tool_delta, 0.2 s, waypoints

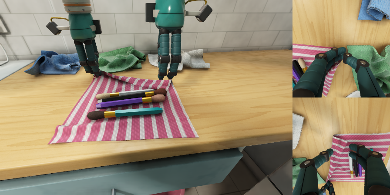R 44 120 301, 0 100 2, 8 2 -100, 39, tips 0 -29 145, 12 27 147, -12 27 147. L -158 151 363, 1 100 2, -8 -2 100, 0, tips 0 2 145, 12 3 144, -12 -6 147. Base. Head -11 35. Camera 1058, 0 57 82, 100 0 0

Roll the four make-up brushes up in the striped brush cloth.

R499506500498500500501t500500500i500500500m500500500 Lt500476484i500513492m500523487 B500500500
